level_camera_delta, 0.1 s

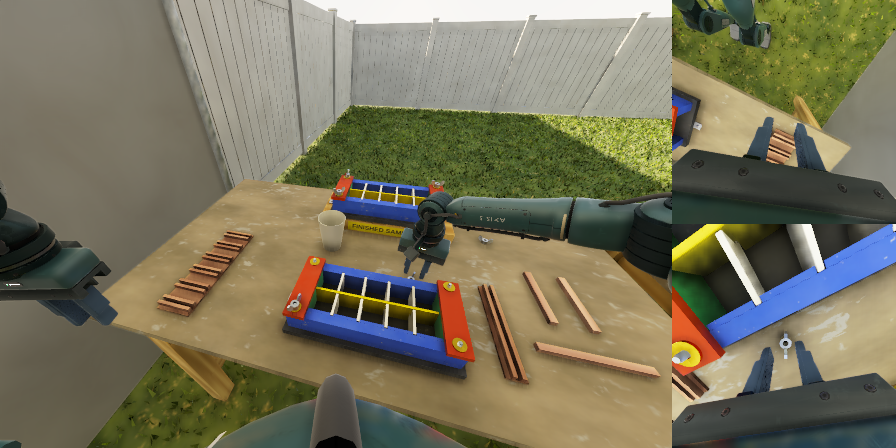R 216 481 406, -1 100 1, -89 -1 46, 31. L -369 318 182, 0 100 -1, -100 0 -2, 30. Base. Head 0 38. Camera 533, 0 62 79, 100 0 0

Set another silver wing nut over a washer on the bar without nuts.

R500500500500501500500 L500500500 B500500500
